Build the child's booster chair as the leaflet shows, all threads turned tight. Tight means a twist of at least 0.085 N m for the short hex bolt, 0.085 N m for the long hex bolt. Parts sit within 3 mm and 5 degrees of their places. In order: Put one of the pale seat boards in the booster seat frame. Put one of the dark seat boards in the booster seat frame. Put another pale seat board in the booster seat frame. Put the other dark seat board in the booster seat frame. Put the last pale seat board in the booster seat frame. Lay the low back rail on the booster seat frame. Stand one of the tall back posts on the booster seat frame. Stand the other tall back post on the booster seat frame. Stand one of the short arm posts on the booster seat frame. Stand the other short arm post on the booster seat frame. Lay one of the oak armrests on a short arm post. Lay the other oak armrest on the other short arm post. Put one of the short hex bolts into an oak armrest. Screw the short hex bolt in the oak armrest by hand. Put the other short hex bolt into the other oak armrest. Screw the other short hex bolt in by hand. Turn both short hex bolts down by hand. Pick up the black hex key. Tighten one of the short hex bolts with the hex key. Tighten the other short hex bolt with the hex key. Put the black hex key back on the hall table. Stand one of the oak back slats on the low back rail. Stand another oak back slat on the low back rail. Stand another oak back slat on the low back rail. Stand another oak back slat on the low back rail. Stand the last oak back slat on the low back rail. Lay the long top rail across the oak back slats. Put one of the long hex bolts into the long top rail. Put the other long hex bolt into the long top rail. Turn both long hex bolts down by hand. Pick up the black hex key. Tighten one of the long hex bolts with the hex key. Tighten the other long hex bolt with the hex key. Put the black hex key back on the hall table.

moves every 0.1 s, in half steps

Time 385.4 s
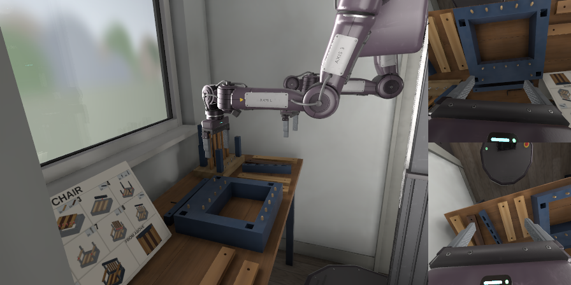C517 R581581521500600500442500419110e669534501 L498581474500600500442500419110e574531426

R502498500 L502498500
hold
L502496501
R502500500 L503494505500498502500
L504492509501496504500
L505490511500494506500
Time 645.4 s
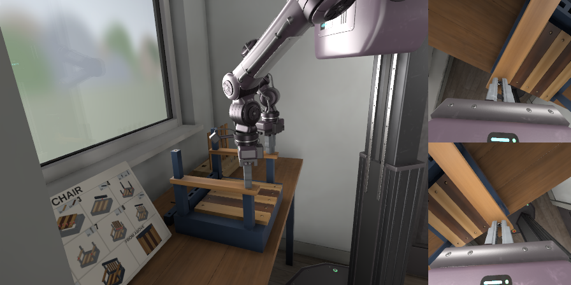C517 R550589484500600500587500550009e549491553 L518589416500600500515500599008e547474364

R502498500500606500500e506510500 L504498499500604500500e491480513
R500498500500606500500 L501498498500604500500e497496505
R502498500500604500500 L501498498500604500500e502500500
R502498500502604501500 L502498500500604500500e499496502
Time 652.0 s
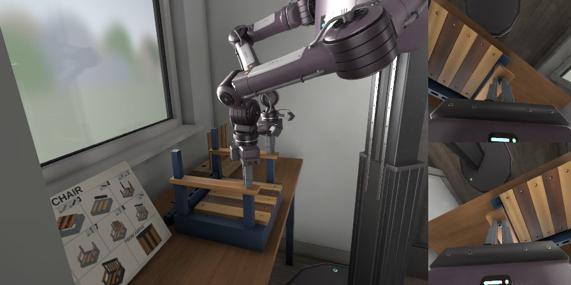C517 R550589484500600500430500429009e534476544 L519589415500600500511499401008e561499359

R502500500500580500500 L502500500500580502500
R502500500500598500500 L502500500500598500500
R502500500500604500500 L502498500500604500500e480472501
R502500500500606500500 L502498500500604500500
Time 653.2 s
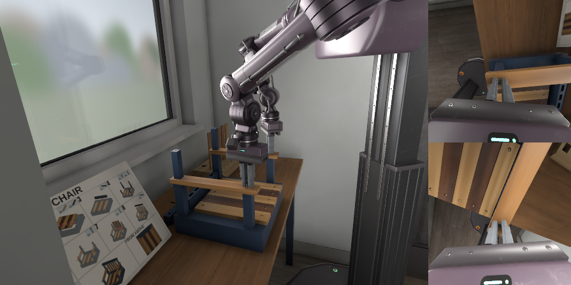C517 R550589484500600499505501600009e545487552 L519589416500600500425500566008e551483360

R501498498500606500500 L502498500500606500500e483468513
R501500498500606500500 L501498498500604500500
R502500500500606500500 L502498500500604500500
R502498500500606500500 L502498500500604500500e483466521
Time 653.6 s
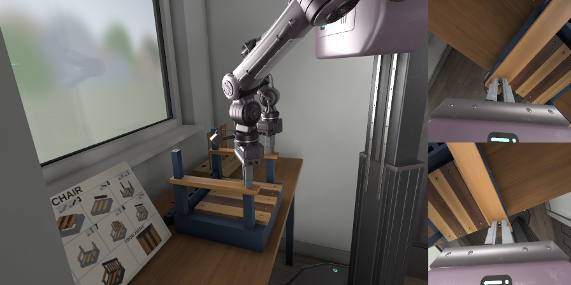C517 R550589484500600500576500565009e548490553 L519589416500600500496500600008e548476363

R502498500500606500500 L502498500500606500500
R502498500500604500500 L502498500500606500500e492484510
R502498500500604502500e506510500 L502498500500604500500e499498502
R502498500500606500500 L502498500500604500500e499496502
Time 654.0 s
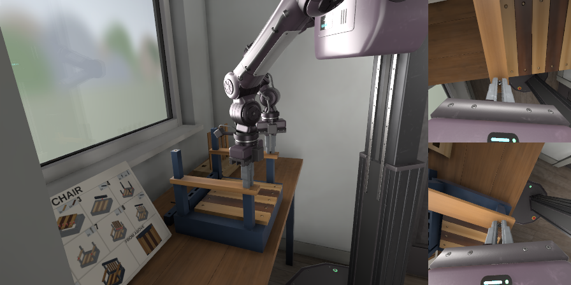C517 R550589484500600500600500491008e550493554 L519589416500600500569500572008e546472365

R502498500500606500500 L501498498500606500500e499496502
R502500500500606500500 L502498500500606500500e502504500
R502500500500606500500 L502498500500604500500e502506500
R502500500502598500500 L502498500500604500500e499498504
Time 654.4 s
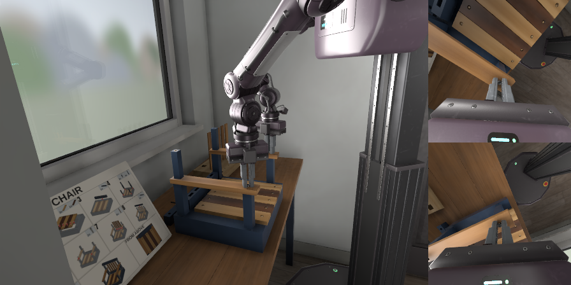C517 R550589484500600500563500422008e553495555 L519589415500600500600500500008e546472365

R502500500502576500500 L502498500500604500500
R502498500500550500500 L502498500500598500500
R502498500500526502500 L502498500500578500500
L502498500500550500500
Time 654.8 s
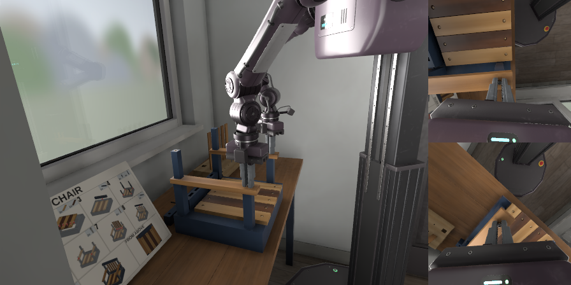C517 R550589484500600501535501406008e554496555 L519589416500600500580500440008e544468368

R502498500500500500500 L502498500500524500500
hold
hold
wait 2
R502500500500514500500
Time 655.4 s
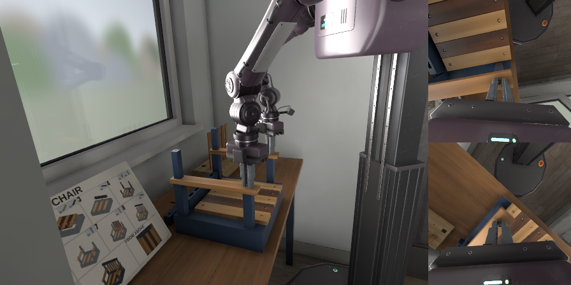C517 R550589484500600500535500406008e554496555 L519589416500600500576500435008e544467369

R502500500500532500500
R502498500500548500500
R502498500500560500500
R502498500500554500500
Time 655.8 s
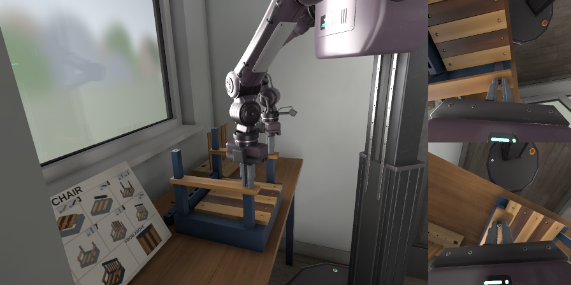C517 R550589484501600500502500400009e556498555 L519589416500600500576500435008e544467369

R502498500500538500500
R502498500500520500500
hold
hold
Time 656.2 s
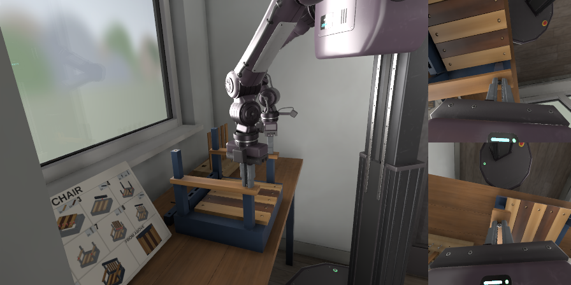C517 R550589484501600500484500401009e557498555 L519589416500600500576500435008e544467369

hold
hold
R502500500500500502510
R502500500500500502509
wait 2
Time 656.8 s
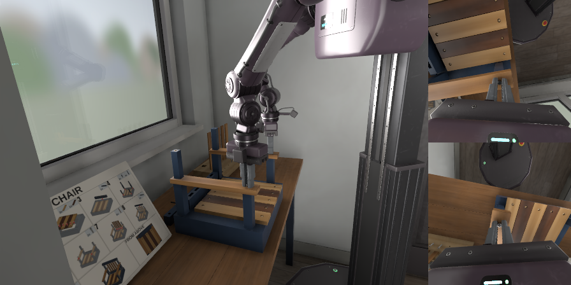C517 R550589484500600500484500401009e557498555 L519589416500600500576500435008e544467369

hold
hold
R502498500500494500500
R502498500500484500500
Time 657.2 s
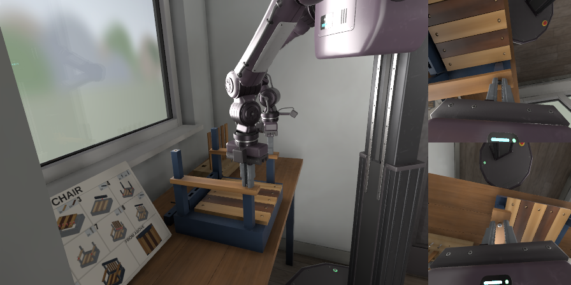C517 R550589484500600500486500401018e557498555 L519589416500600500576500435008e544467369

R502498500500472500500
R504498499500460500500e486494495
R503500497500440500500
R501500498500418500500
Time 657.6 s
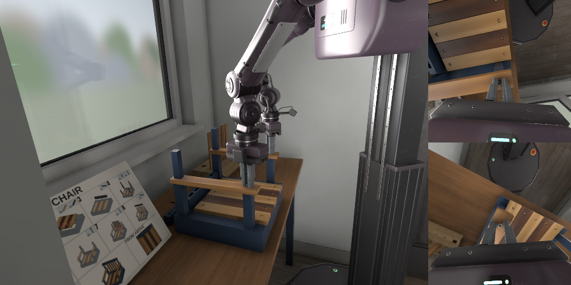C517 R550589484500600500518500402018e555497555 L519589416500600500576500435008e544467369

R502498500500406500500
R502498500500400500500
R502500500500400500500e484488494
R502500500500400502500
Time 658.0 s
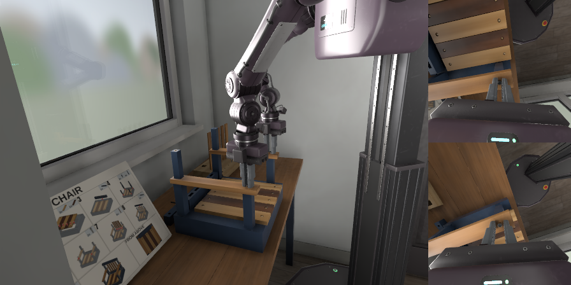C517 R550589484500600500580500440018e552495554 L519589416500600500576500435008e544467369

R502498500500400502500
R504498499500400500500
R501498498500400500500e484486494
R502500500500400500500
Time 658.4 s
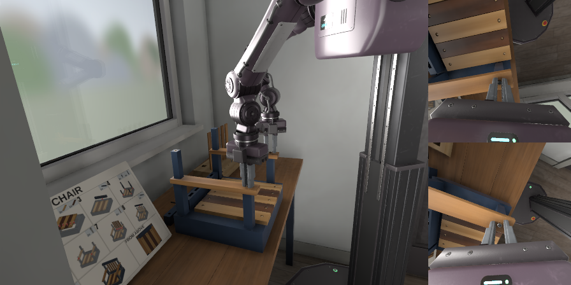C517 R550589484500600500599500513018e550492554 L519589416500600500576500435008e544467369

R502500500500400500500
R502498500500400500500
R502498500500400500500
R502500500500400500500e482486492
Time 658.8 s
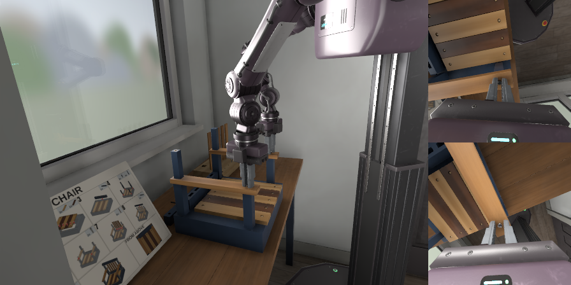C517 R550589484500600500562500578018e548490553 L519589416500600500576500435008e544467369

R502500500500400502500
R502498500500400502500
R502498500500400500500
R501498498500400500500
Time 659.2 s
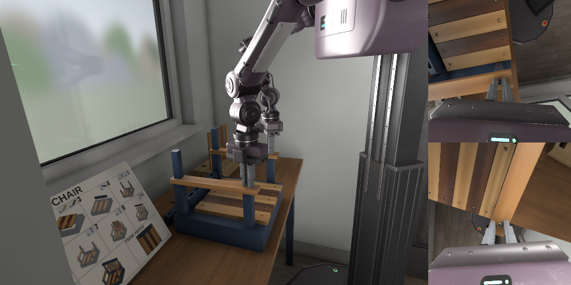C517 R550589484500600500491500600018e544487552 L519589416500600500576500435008e544467369

R501500498500402500500e481484488
R504500499500400500500
R502498500500412500500
R504498499500432500500
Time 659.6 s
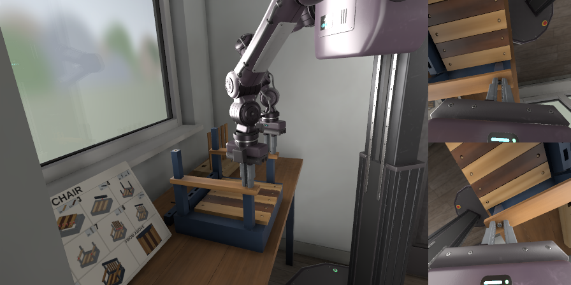C517 R550589484500600500427500568018e541484550 L519589416500600500576500435008e544467369

R502500500500458500500
R502500500500482500500
hold
hold
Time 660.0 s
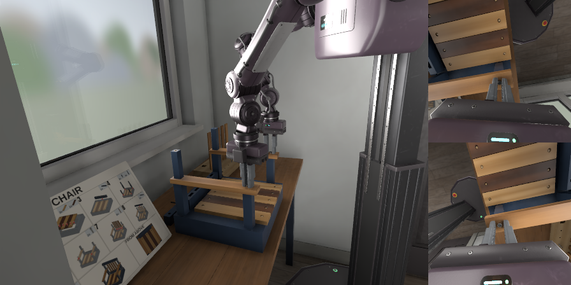C517 R550589484500600500415500552018e540483549 L519589416500600500576500435008e544467369

R502498500500500500482
hold
hold
hold
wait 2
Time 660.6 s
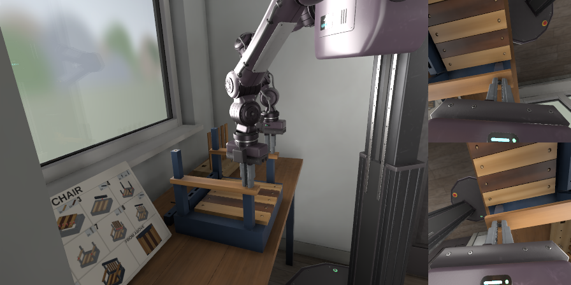C517 R550589484500600500415501552009e540483549 L519589416500600500576500435008e544467369

R502500500500504500500
R502500500500524500500
R502500500500548500500
R502500500500574500500
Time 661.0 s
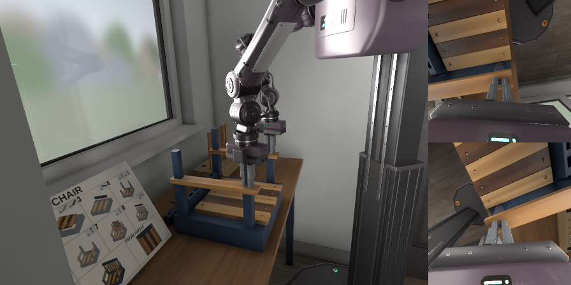C517 R550589484501600499431501572009e541484550 L519589416500600500576500435008e544467369

R502500500500596500500e509510504
R502500500500604500500
R502500500500606502500
R502500500502606500500
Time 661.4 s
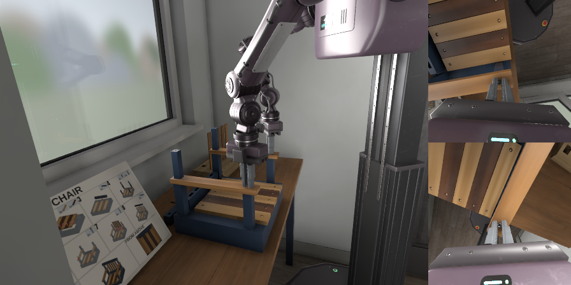C517 R550589484500600499493501600009e544487552 L519589416500600500576500435008e544467369

R502500500500606500500
R502500500500608500500e509510504
R504498499500606500500
R502498500500606500500
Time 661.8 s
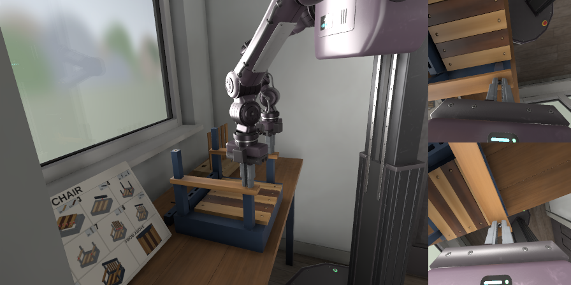C517 R550589484500600500574500567009e547490553 L519589416500600500576500435008e544467369

R502500500500608500500
R502500500500608500500
R502500500500606500500
R501500498500606500500e505510497
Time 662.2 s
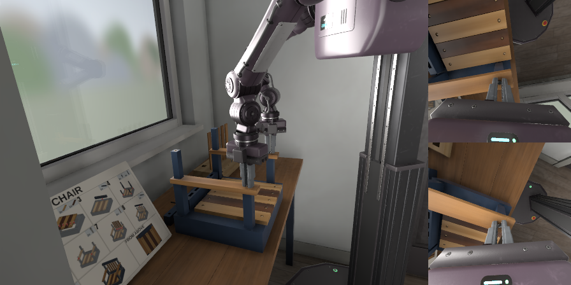C517 R550589484500600500600500502009e551493554 L519589416500600500576500435008e544467369

R501500498502606500500
R501498498500606500500
R502498500500604500500
R502500500500586500500
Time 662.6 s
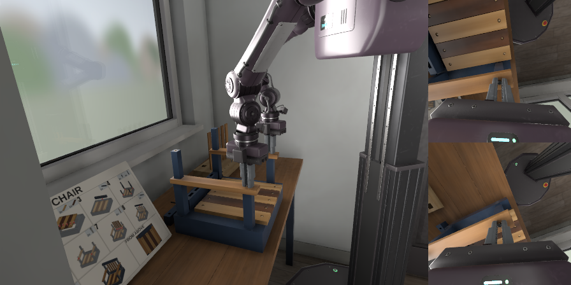C517 R550589484500600500565500424009e553495555 L519589416500600500576500435008e544467369

R500500500500560500500
R500500500500532500500
hold
hold
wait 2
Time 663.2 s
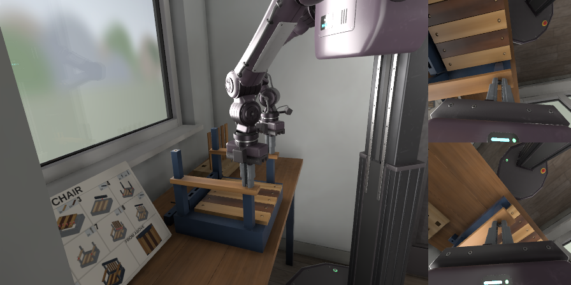C517 R550589484500600500548500412009e555496555 L519589416500600500576500435008e544467369

R502500500500500502513 L501498498500500500514
hold
hold
L502498500
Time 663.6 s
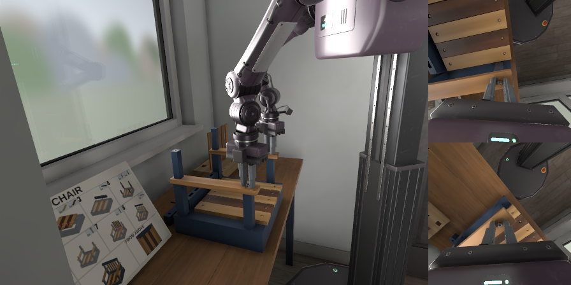C517 R550589484500600500548500412021e555496555 L518589415500600500576500435022e544467369

hold
R504498499
R504488499 L504490499
R502468500 L504474499
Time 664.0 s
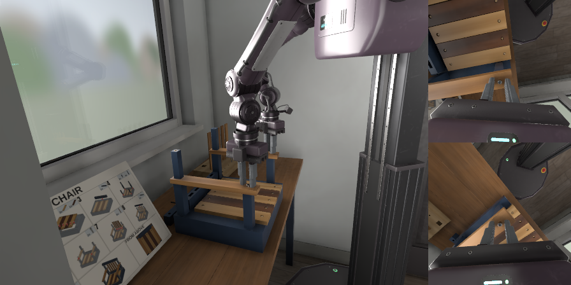C517 R550587484500600500548500412022e555496555 L519588416500600500576499435022e544466369

R500444498e479476499 L503458497
R496422499e464458495 L505444495
R485410500e455442495 L509444494
R475404500e453428493 L511456493
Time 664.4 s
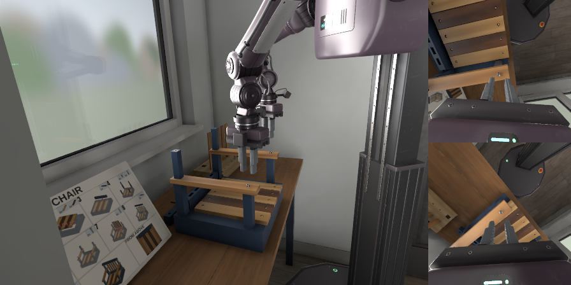C517 R548573484499600500548500412022e548487555 L519578415500600500576500435022e545459365

R465404501502502500500e457420494 L511472493
R453408504e466416496
R445414504e477416498
R437418504500502498500e485418498
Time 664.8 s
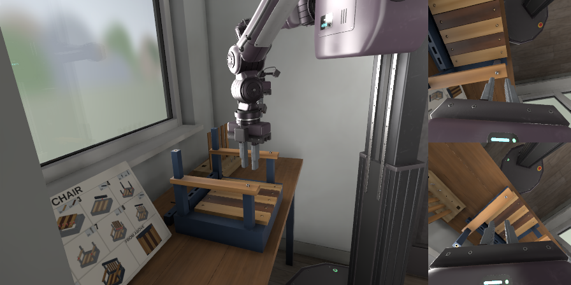C517 R536550485500600500547500412022e541469555 L520574414500600500576499435022e545456364

R431422503e488418495
R430424501e491420490
R430424501e493424487
R428424502500502502500e496424483
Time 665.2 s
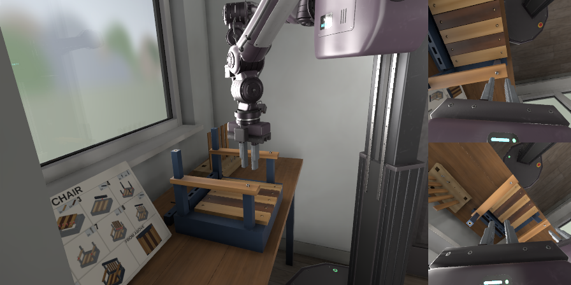C517 R522536486501600500547500412022e540451555 L520574414500600500576499435022e545456364

R430424501e498424478
R430422501500502500500e499424471
R431422503e502422467
R431424503e504422460
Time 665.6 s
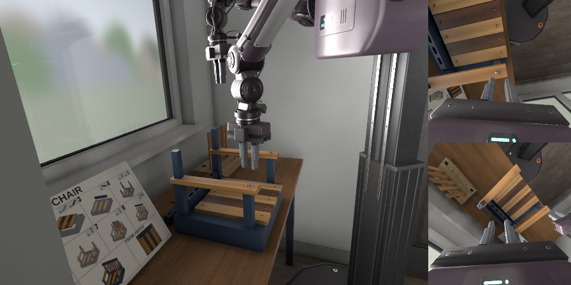C517 R506519487501600500545500411022e541434550 L520574414500600500576499435022e545456364

R431426503500502502500e505426453
R433426503e503434448
R445436502e500448451
R461454502e494470462
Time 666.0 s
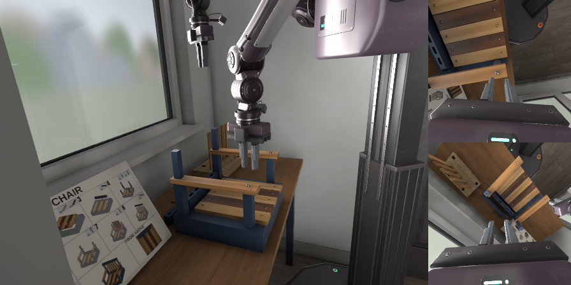C517 R489502488500600500544500410022e543420540 L520574414500600500576500435022e545456364

R478474502500502502500 L504498499
R492490500
hold
hold
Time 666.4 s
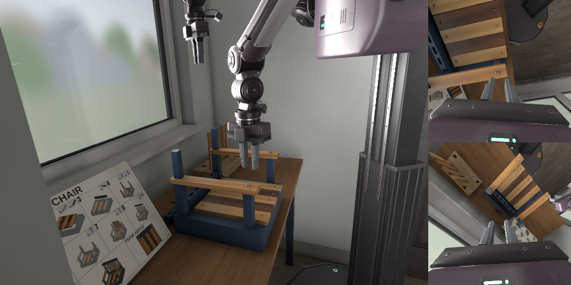C517 R487500488500600500544500410022e542418538 L520574414500600500576499435022e545456364

hold
hold
R504498499
R504498499 B502501495
B506502485
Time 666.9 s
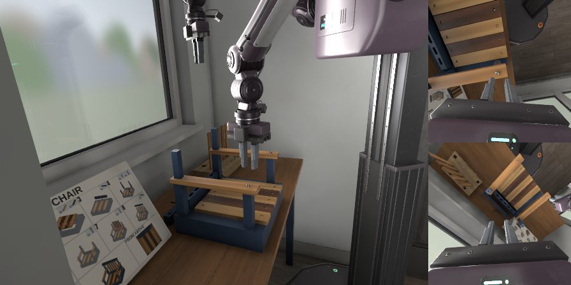C517 R487500489500600500543500410022e543418539 L520574415500600500576500435022e545456364

B511503475
B516504465
B520505456
B523506448
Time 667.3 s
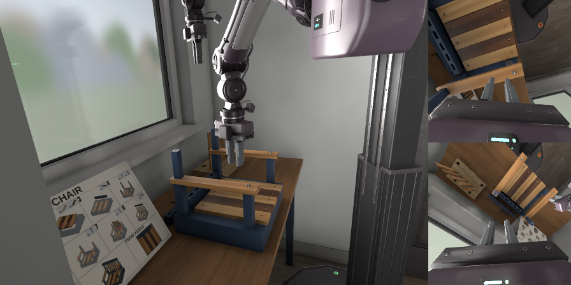C517 R485500502500600500532500405022e546418543 L509574424500600500567500426022e530456370

B526507441
B529507435
R506496499500500500500 B531508430
B532508426
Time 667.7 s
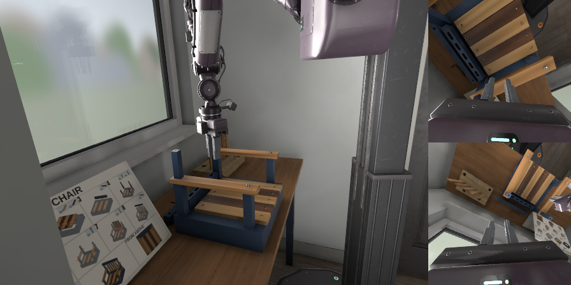C517 R486500521500600500514500401022e553418552 L495574440500600500553500415022e504456385

B533508423
B534508422
R504500501 B534508423
B534508424
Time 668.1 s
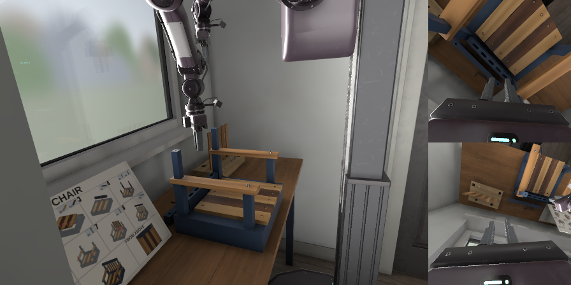C517 R493500549500600500487500401022e565418560 L480574469500600500528499404022e477456409

B532507427
B530507432
B527507438
B525507444
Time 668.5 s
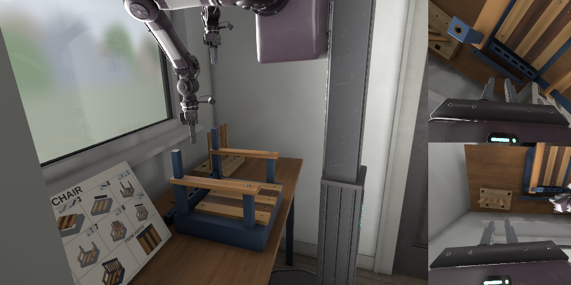C517 R503500568500600500467500405022e577418564 L474574493500600499508499400022e458456436

B521506451
B517504461
B513503470
B509503480
